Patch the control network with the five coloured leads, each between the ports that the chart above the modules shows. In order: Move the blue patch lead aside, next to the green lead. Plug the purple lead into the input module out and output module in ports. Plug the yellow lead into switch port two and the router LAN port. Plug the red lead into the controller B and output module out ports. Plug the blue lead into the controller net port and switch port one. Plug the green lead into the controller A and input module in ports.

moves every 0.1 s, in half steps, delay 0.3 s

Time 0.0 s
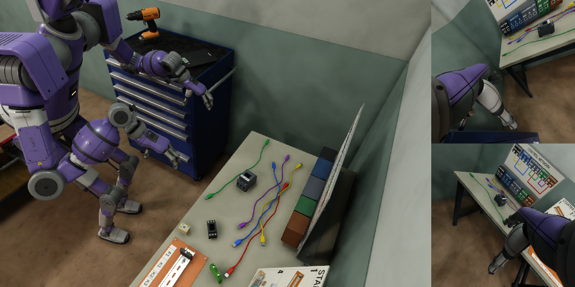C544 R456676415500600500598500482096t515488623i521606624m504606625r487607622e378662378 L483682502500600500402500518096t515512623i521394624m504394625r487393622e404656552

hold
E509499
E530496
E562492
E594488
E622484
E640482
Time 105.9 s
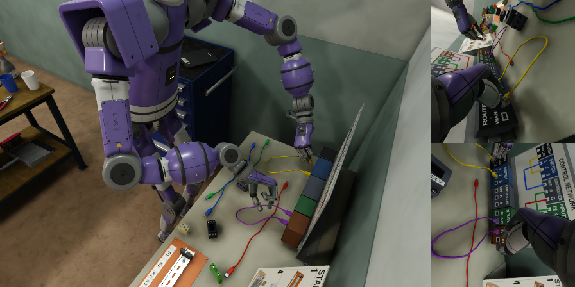C544 R544682371516582445596500528007t515531624i516562625m507544574r490540566e443631366 L598695435547582468553503585001t515465624i516442625m507455563r490457555e562595502

L507500496
L505500497
L505500497
L505500497
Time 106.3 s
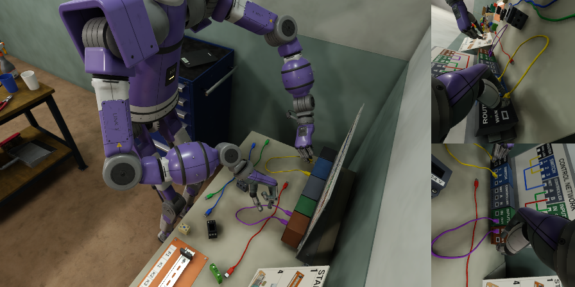C544 R544682371516582445596500528007t515531624i516562625m507544574r490540566e443631366 L598695435548582468552502585001t515465624i516442625m507455563r490457555e562595502

L506500499
L506500499
hold
hold
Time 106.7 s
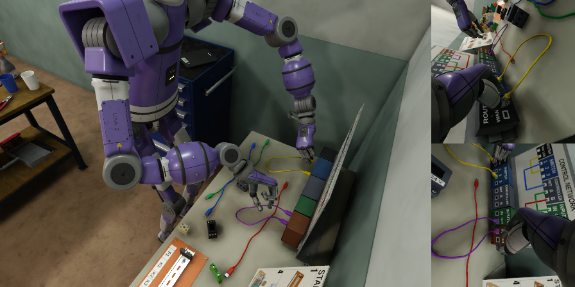C544 R544681371516582445596500528007t515531624i516562625m507544574r490540566e443631366 L599695434547582468552503585001t515465624i516442625m507455563r490457555e562596500

L500500500
L495500503
L493500507
L491500508
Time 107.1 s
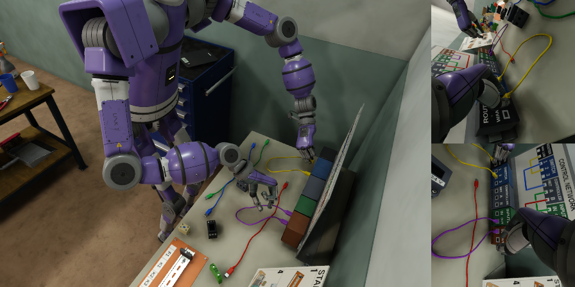C544 R544681371516582445596500528007t515531624i516562625m507544574r490540566e443631366 L599695434547582468553503585001t515465624i516442625m507455563r490457555e562596500

hold
hold
hold
hold
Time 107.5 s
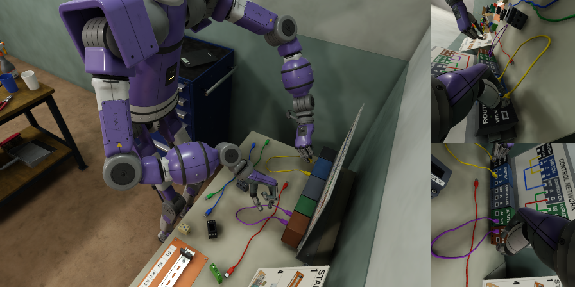C544 R544682371516582445596500528007t515531624i516562625m507544574r490540566e443631366 L598695436548582468552502585001t515465624i516442625m507455563r490457555e562595502

hold
L497500499
hold
L501500497
L507500496
L507500496
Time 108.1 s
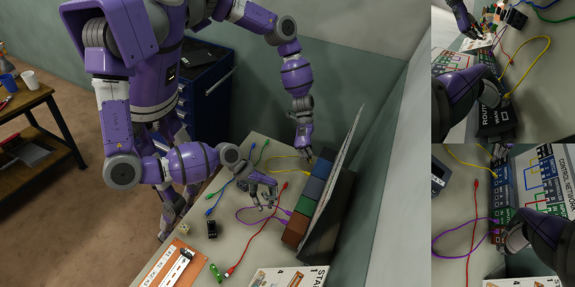C544 R544682371516582445596500528007t515531624i516562625m507544574r490540566e443631366 L598695435548582468552503585001t515465624i516442625m507455563r490457555e562595503

L507500496
L505500497
L505500497
hold
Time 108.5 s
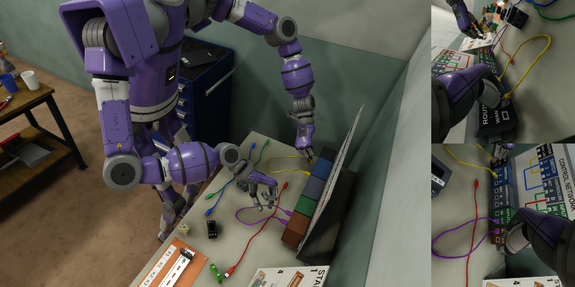C544 R544682371516582445596500528007t515531624i516562625m507544574r490540566e443631366 L599695435547582468552503585001t515465624i516442625m507455563r490457555e562595501

hold
hold
L503496498t503477491i504521491m500500501r500501501
L504494495t504466483i506532483
L506496494i507532482
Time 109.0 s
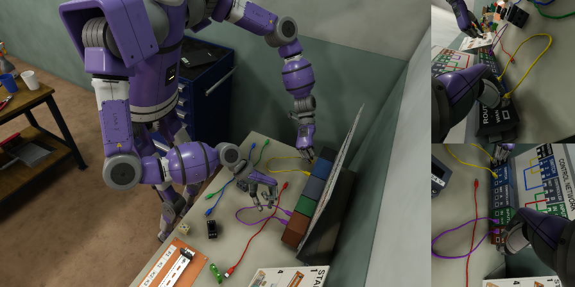C544 R544681371516582445596500528007t515531624i516562625m507544574r490540566e443631366 L599695434547582468552502585001t515465624i516442625m507455563r490457555e562596500

L509498495t504466483i507533482m500500499
L509498495i507534481r500499499
L509498495
L507500496
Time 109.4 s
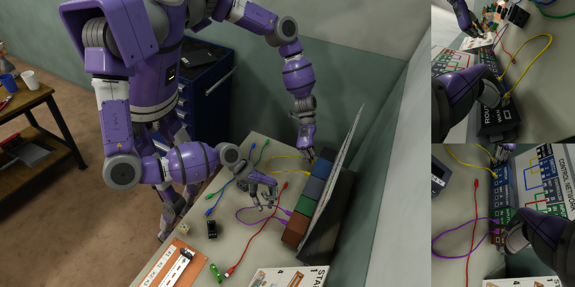C544 R544681371516582445596500528007t515531624i516562625m507544574r490540566e443631366 L600695434547582468552502585000t516464624i516442625m507455564r490457556e563595500

L505500497499500498500
hold
hold
L507500496
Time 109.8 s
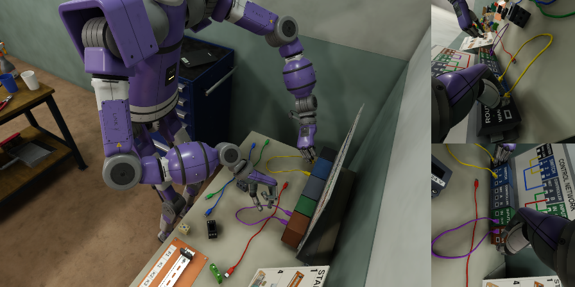C544 R543681371516582445596500528007t515531624i516562625m507544574r490540566e443631366 L600695434547582468553503585000t516464624i516442625m507455563r490457556e563595500

L509502495
L514500492
L519496488
L521494489
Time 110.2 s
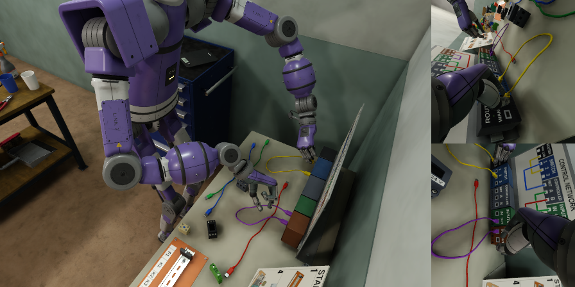C544 R544681371516582445596500528007t515531624i516562625m507544574r490540566e443631366 L600695434547582468553503585000t516464624i516442625m507455563r490457555e563595500

L523494488
L523494488
hold
L515500493
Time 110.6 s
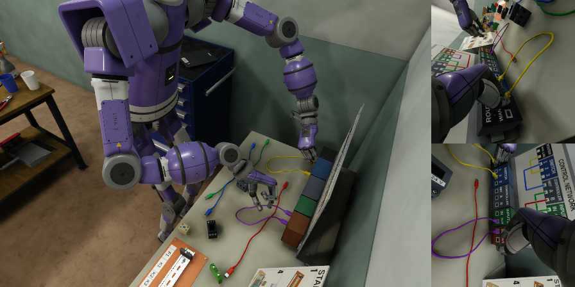C544 R543681371516582445596500528007t515531624i516562625m507544574r490540566e443631366 L601695433547582468553503585000t517464624i516442625m507455563r490457555e563595498

L508502498
hold
hold
L510500494
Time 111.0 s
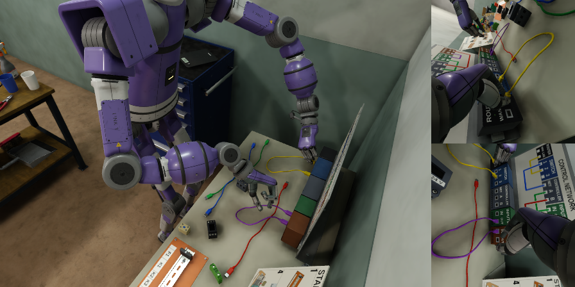C544 R543681371516582445596500528007t515531624i516562625m507544574r490540566e443631366 L601695433547582468553503585000t518463624i516442625m507455563r490457555e563595498

hold
L502502499500500500500
hold
L503500498
hold
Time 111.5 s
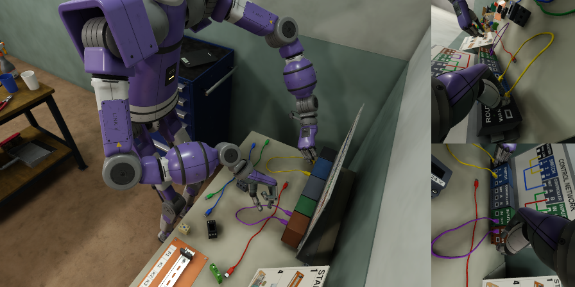C544 R543681371516582445596500528007t515531624i516562625m507544574r490540566e443631366 L601695433547582468553503585000t517463624i516442625m507455563r490457555e563596499

hold
L500500500
hold
hold
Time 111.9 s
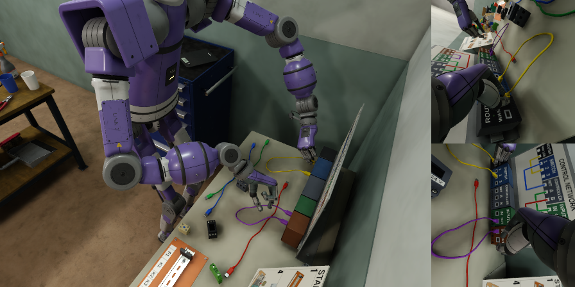C544 R544682371516582445596500528007t515531624i516562625m507544574r490540566e443631366 L600695433547582468553503585000t516464624i516442625m507455563r490457555e563595499

Lt505466483
Lt503474488i505526487
Lt501491497i502509497
Lt500501500i500499500
Lt500501500
Lt500501500i499499500
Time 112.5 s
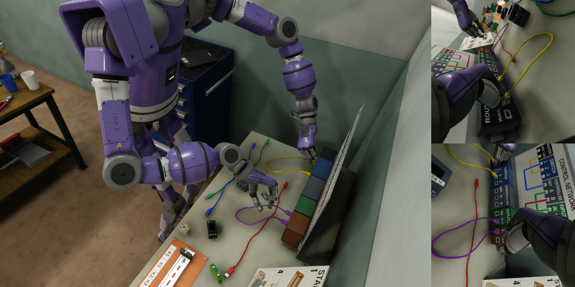C544 R544682371516582445596500528007t515531624i516562625m507544574r490540566e443631366 L600695433547582468553503585000t516464624i516442625m507455563r490457555e563595499

Lt500501500i499498500
Lt500502500
hold
Lt500501499
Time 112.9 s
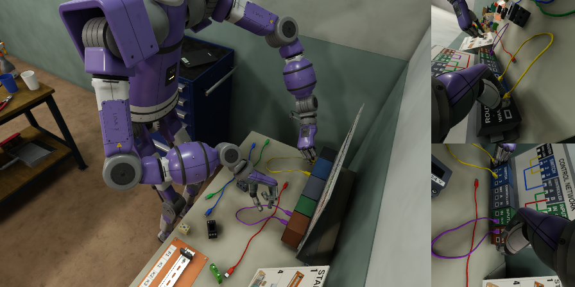C544 R544682371516582445596500528007t515531624i516562625m507544574r490540566e443631366 L600695433547582468553503585004t516466624i516440625m507455563r490457555e563595499

L497502502
L491506505i500501500
L486508511t500499500
L481506512
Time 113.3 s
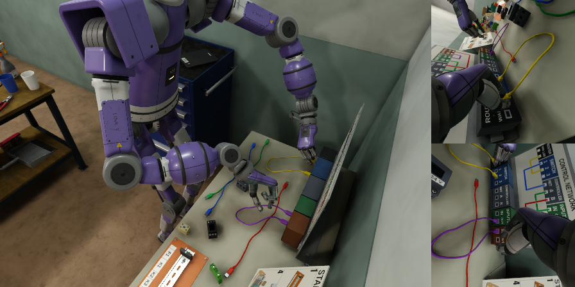C544 R544682371516582445596500528007t515531624i516562625m507544574r490540566e443631366 L600695433547582468553503585006t516468624i515438626m507455563r490457555e563595499

L486504508t500500501m500500501r500501501
Lt499501501i500499500m500501505r500502505
Lm500503506r500503506
Lm500501507r500502507
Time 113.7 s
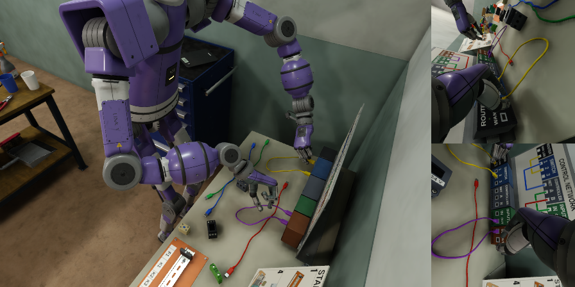C544 R544682371516582445596500528007t515531624i516562625m507544574r490540566e443631366 L597696435547582468553503585005t516468624i515439626m507455563r490457555e562596502

Lt499497500i500504500m500499508r500501506
Lt499494500i500506500
hold
Lt501495499i501505499m499500500
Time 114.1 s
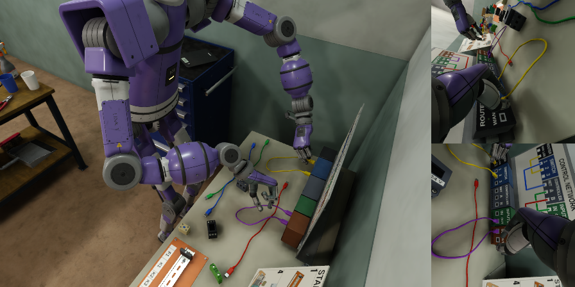C544 R544682371516582445596500528007t515531624i516562625m507544574r490540566e443631366 L597696436547582468553503585006t516469625i515438626m507458570r490460563e562596503

Lt501489496i502511496m500500497r500500498
Lt500498500i500501500m500501500r500500501
Li500499500m500500501r500500501
L505498497t500497499i500503499m500500501r500500501
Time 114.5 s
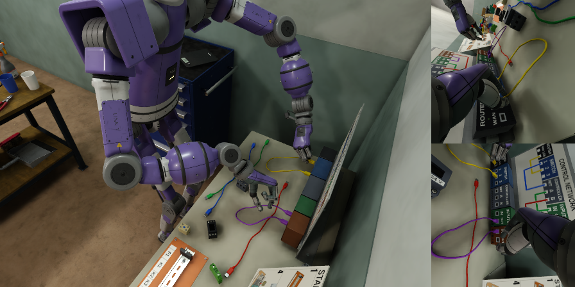C544 R544682371516582445596500528007t515531624i516562625m507544574r490540566e443631366 L597696436547582468553503585000t515463624i516444625m506456574r490460566e562596503

L512496493t501491497i502509497m500500498r500500498
L517494490499500498500m500500497r500500497
L522494486t499493498i501507498m500500497r500500497
L527492486m500500497r500500497
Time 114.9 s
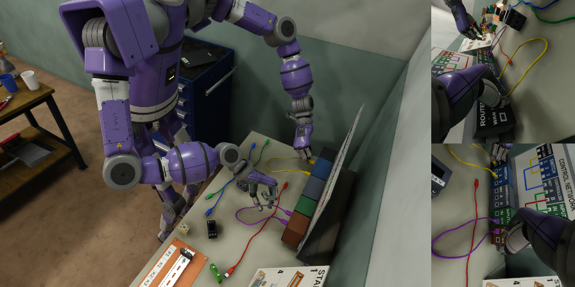C544 R544682371516582445596500528007t515531624i516562625m507544574r490540566e443631366 L597696435547582468553503585000t516463624i516444625m506456574r490460566e562596502

L530492484499498498500m500500497r500500497
L529494487m500500497r500500497
Lt497494498i500506498m500500497
L516498495r500499498
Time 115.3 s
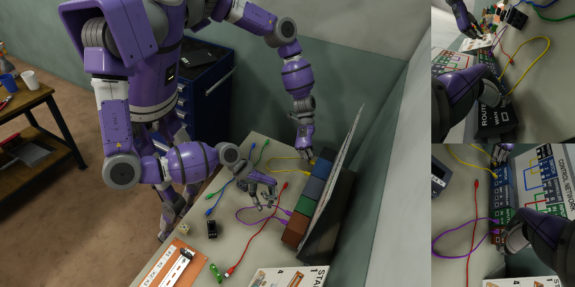C544 R543681371516582445596500528007t515531624i516562625m507544574r490540566e443631366 L599696434547582468553503584000t519463624i517445625m506456570r490460562e562596500

L508502498i500505499
L501504502t497494498r500499500
L496504505
L498506504t498495499i500504499m500500501
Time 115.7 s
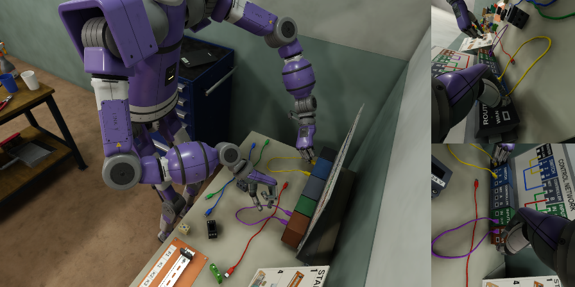C544 R543681371516582445596500528007t515531624i516562625m507544574r490540566e443631366 L599696434547583468553503585000t519463625i517446625m506456567r490459559e562596500

Lt498496499i500503499r500500501
Lm500500502r500500502
Lt499497499m500500503r500501503
R499500498t500498500i499503500 Li501503499m500500502
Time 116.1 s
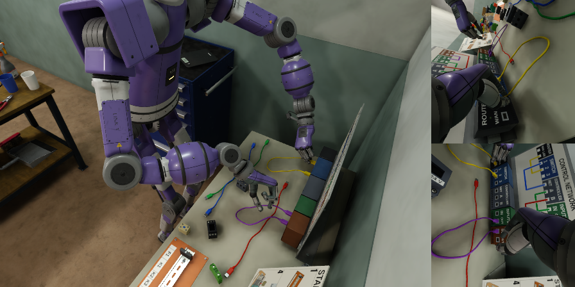C544 R544682371516582445596500528007t515531624i516562625m507544574r490540566e443631366 L598696434548582468553503585000t516463624i516445626m506456567r490459559e562596501

R496500493500506500500 Lt500499499i500501499m500500502r500501502
R491502485500512500500 Lt500503500i500497500m500500502r500500503
R484504474500520500500 Lt499505500i499494500m500500502r500500504
R478504464500528500500 L498498501t499505500m500500502
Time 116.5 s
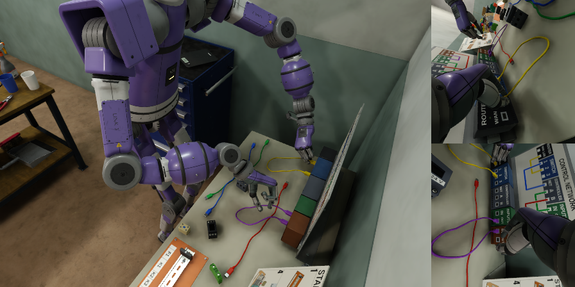C544 R543682370516582445596500528008t515530624i515563625m507544574r490540566e443631366 L598696434548582468553503585000t515463624i516444626m506456570r490459562e562597501

R474506457500532500500 L491486505t500503500m500500502
R471506452500536500500 L486472511m500500502
R470506451498538501500 L476462522
R468506452498536501500 L467460530500496500500
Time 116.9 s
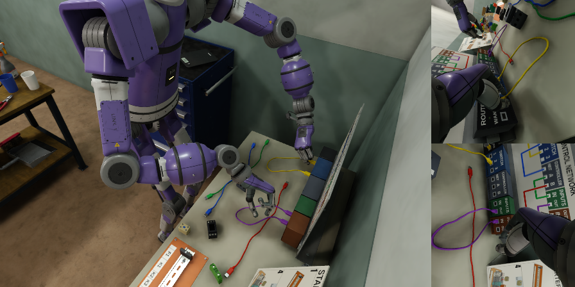C544 R539682364506582443599500511010t515529624i515565625m507544574r490540566e441632368 L598696435548582468553503585005t515468624i515439626m507456572r490460566e562597502

R470508451500536500500 L463468520500484500500
R471508452500536500500 L463478501498472501500
R473506456498534501500e505502504 L471488487501470502500
R475504459498530501500 L482494483501472502500
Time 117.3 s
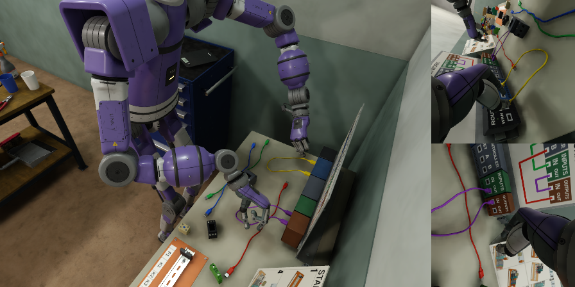C544 R533684355493582443599500487010t515529624i515565625m507544574r490540566e439634371 L593689439548582469552502586006t515468624i515438626m507456574r490460566e561591512

R476504456500530500500 L485498476500470500500
R473508456500534500500 L486500473499466498500
R472512454498536501500 L488500472501462497500e437582497
R470522451498536501500 L486500469502460499500
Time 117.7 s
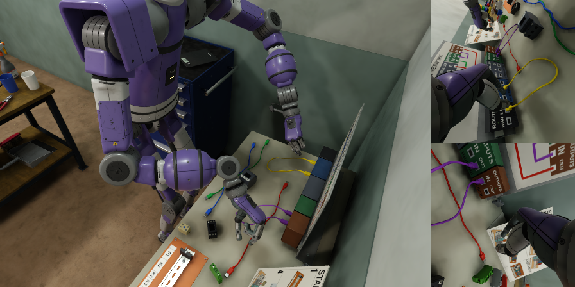C544 R525685344477582448592500460010t515529624i515565625m507544574r490540566e440635372 L587686437553583481530502595006t515469624i515438626m507456574r490460566e553598523

R473536456500530500500 L487498468499460498500
R483556468499522498500 L486500466499462498500
R490562483500512500500 L485502467500462500500
R497550495500504500500 L485500467500460500500
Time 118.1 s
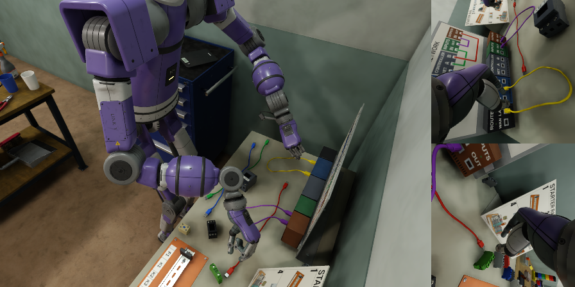C544 R519688335465582454580500440010t515529624i515565625m507544574r490540566e442636374 L584686433556583496506501600006t515469624i515438626m507456574r490460566e540615523

R499532498 L485500467501462497500
R500514500 L485502467502464499500
L485502467502462499500
L485502467502462499500
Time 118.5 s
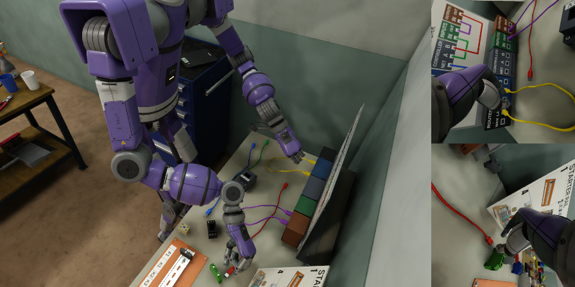C544 R517700331461582458573500431010t515529624i515565625m507544574r490540566e446637376 L580686426554583514474501596006t515469624i515438626m507456574r490460566e529628514

L485502467502462499500
L487502468502462499500
L487508468500462500500
L486516469500464500500
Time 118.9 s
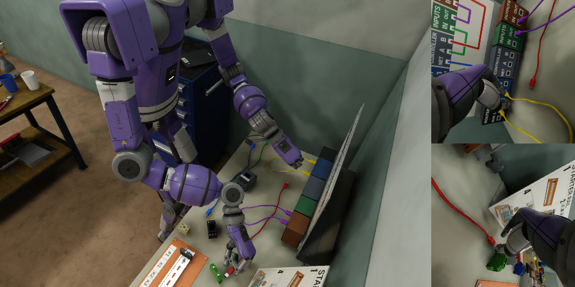C544 R517701331461582458573500432010t515529624i515565625m507544574r490540566e447637377 L577687421549582528451500587006t515469624i515438626m507456574r490460566e520636500

L487530471502466499500
L491550477502474499500
L493560485500484500500
L499550494
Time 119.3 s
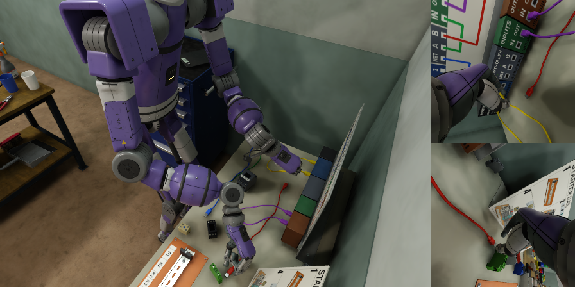C544 R517701331461582458573500432010t515529624i515565625m507544574r490540566e446637377 L574690414538582542426500567006t515469624i515438626m507456574r490460566e514639483

L499534498500498500500
L500514500
hold
hold
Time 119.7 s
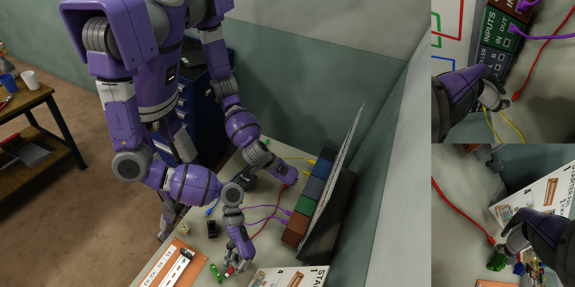C544 R517701331461582458573500432010t515529624i515565625m507544574r490540566e446637377 L573701411534582547419500559006t515469624i515438626m507456574r490460566e511638471

hold
R500510504500498500500 L501508497500498500500t500502500i500497499
R500518507500496500500 L500516496
R499522506500496500500 L500520496500498500500t500502500i500498500
R499518503 L502518499500498500500
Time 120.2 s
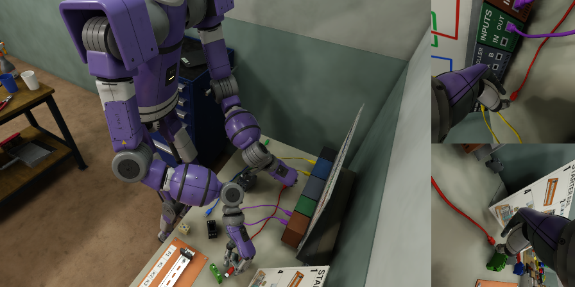C544 R517702331461582458573500432010t515529624i515565625m507544574r490540566e446637377 L573702411533582547419500559006t515469624i515438626m507456574r490460566e511638471

R499516503 L502516499
R501514502 L500514500
R500508500 L499508498
hold
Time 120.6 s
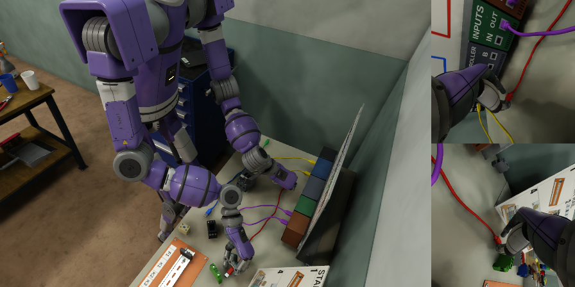C544 R516706332462582457575500433010t515529624i515565625m507544574r490540566e447637378 L573706411533582547418500557009t515471624i515436626m507456574r490460566e512637467

R500500500 L500500500
hold
Rt500503500i500498500 Lt500497500i500503500
Rt500505500i500496500 Lt500495500i500505500
Rt500505500 Lt500495500i500506500
Rt500504500i500496500 Lt500496500i501506500
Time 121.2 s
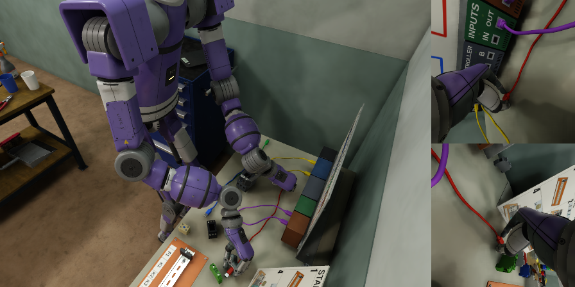C544 R516707332462582457575500433010t515529624i515565625m507544574r490540566e448637378 L573707410533582547418500557009t515471624i515436626m507456574r490460566e512637466

Rt500504500i500496500 Lt500498500
Rt500504500i500497500 Lt501495499i501506498r500500499
Rt501504499i501496499m500500499 Lt501490497i501510496m500500497r500500497
Rt501509497i502491497m500500497r500500498 Lt501485495i502514494
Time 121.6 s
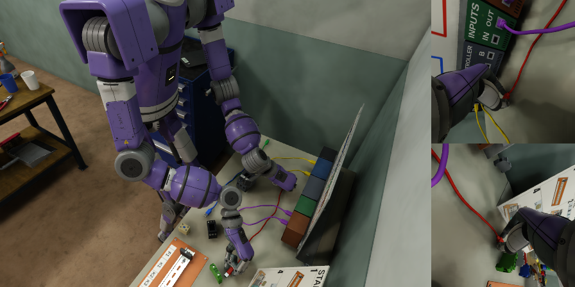C544 R516707332462582457575500433004t515534624i515561625m507544574r490540566e448637378 L573707410533582547418500557003t515467625i516441626m507456574r490460566e512637466

Rt501513495i502486495r500500497 Li502513495m500500497r500500497
Rm500500497r500500497 Lt501485495i502514495m500500497r500500497
Rt501514495i502486495m500500497r500500497 Lm500500497
Rm500500497r500500497 Lm500500497r500500497
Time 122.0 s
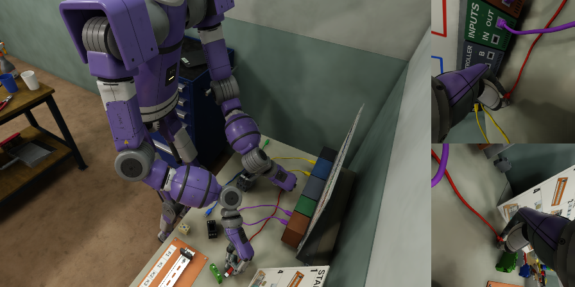C544 R516707332462582457575500433001t515535624i516560626m507544573r490540565e448637378 L573707411533582547418500557001t515466624i516442625m507456572r490460564e512637466

Rm500500497r500500497
Lt502486495m500500497r500499497
Rm500500497r500501497
R500494500 L500492500
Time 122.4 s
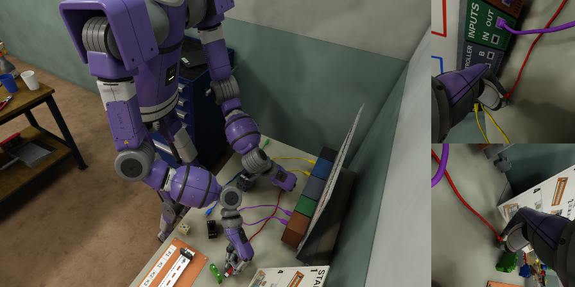C544 R516707332462582457575500433000t515536624i516559625m507544569r490540561e448637378 L573707411533582547418500557001t515465624i516442625m507456568r490460561e512637466

R500484500m500500497r500501498 L500482500m500500497r500499498
R497466502500498500500 L497468502e502504522
R490452506500496500500m500501497r500501499 L490452506500502500500e498508534
R474438518500490500500e442492482 L472440520500508500500e484514554
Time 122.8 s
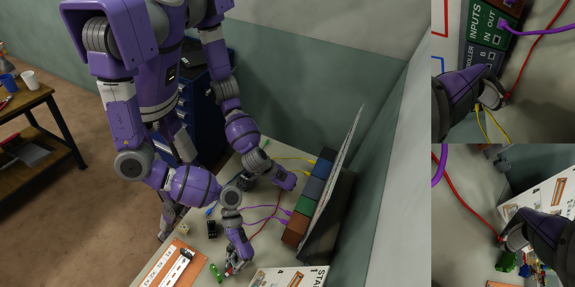C544 R517707332462582457575500433000t515536624i516559625m507544566r490541558e447637378 L573707410533582547418500557001t515465624i516442625m507456566r490459558e512637467

R453434534500486500500e419488479 L452434532500510500500e473518571
R431442547498484501500r500501499 L435444540500510500500
R416456554499484503500 L428458544500508500500
R414462555501486502500 L428466544502506499500
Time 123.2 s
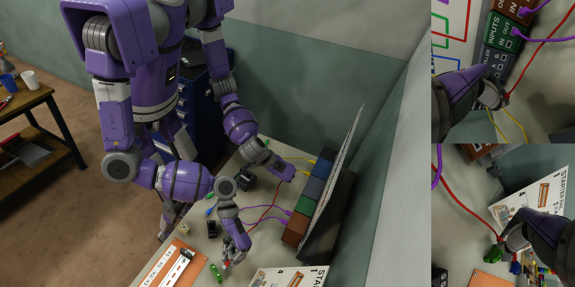C544 R513695335465582455578500438001t515536624i516559625m507545563r490542557e440636376 L568695413535582545420500560001t515465624i516442625m507456563r490458556e510639474

R413464558500486500500 L428466544502506499500
R413464558498484501500e406452492 L428466544502510499500
R421462555498480501500e415444484 L434464541500512500500
R463466539500472500500 L459468521501520502500
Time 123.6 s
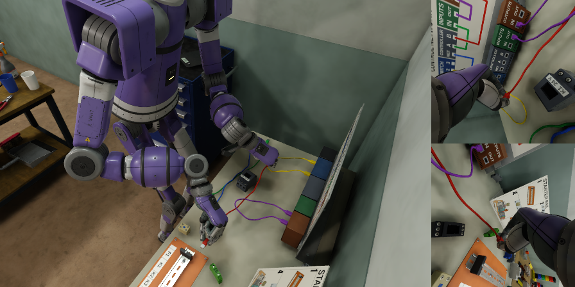C544 R496685346470582452585500447001t515536624i516559625m507545563r490543556e418632374 L553686422538582543424501565001t515465624i516442625m507456563r490458556e502642490

R512474519501466502500 L493474497503528501500
R551480499501464502500 L521480477502532499500e545492519
R573486488500464500500 L538484470500534500500
R579488484500462500500 L543488467500536500500
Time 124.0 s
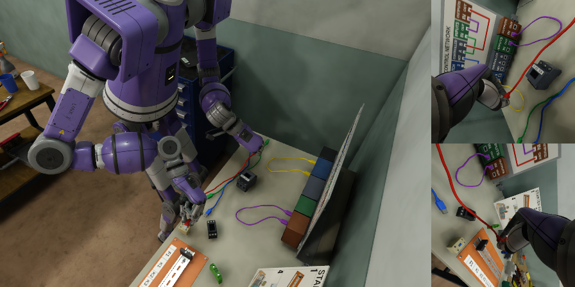C544 R484677356480582446593499464001t515536624i516559625m507545563r490543556e401621371 L542678428543582538433500575001t515465624i516442625m507456563r490458556e497641502

R577490488500462500500 L540490466500536500500
R570494492502462499500 L535494469498534501500
R564500498502462499500 L529498471498534501500
R559506504502462499500 L524504471498534501500
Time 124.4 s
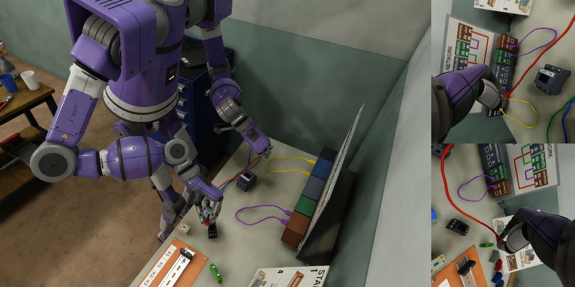C544 R498674354493582443599500487001t515536624i516559625m507545563r490543556e407619363 L549675422551582528452500588001t515465624i516442625m507456563r490458556e507639505

R555510509502462499500t503513496 L521510473498536501500
R551514514502462499500 L515516474500536500500
R547518516502462499500 L510518475498536501500
R544522518502462499500 L510520478498534501500
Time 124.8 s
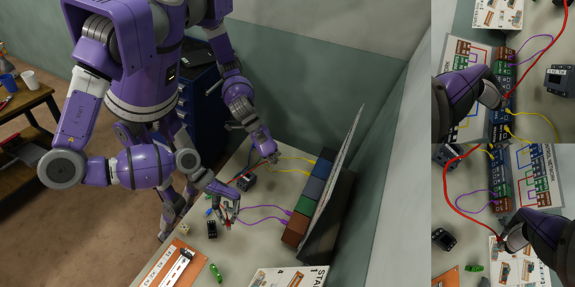C544 R514675354511582444598500519001t515536624i516559625m507545563r490543556e414618356 L556675414556582512479501598001t515465624i516442625m507456563r490458556e518635507

R541522522502462499500 L510520478498534501500
R540522523502462499500 L507522477498536501500
R540524523502462499500 L508522479498536501500
R541524522502464499500 L508522479498534501500
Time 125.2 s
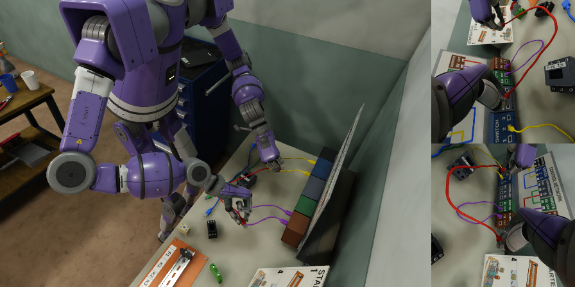C544 R525679358527582449589499546001t516536624i516559625m507545563r490543556e422616351 L559679408557582496505501600001t515465624i516442625m507456563r490458556e527631508

R542524523502464499500 L509522476498534501500
R543526520502462499500 L510526475498534501500
R544528515502464499500 L515528474498532501500
R545530505502472499500 L522528475498526501500
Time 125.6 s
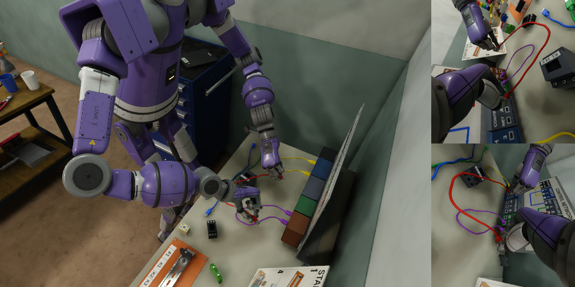C544 R533683362539582458575499566001t516536624i516559625m507545563r490543556e432614346 L560683403555582482528502596001t515465624i516442625m507456563r490458556e537625506

R542530495503482501500 L529530475501518502500
R538530486501490502500 L532530476
R533526482 L531526478500502500500
R524520485 L523518484
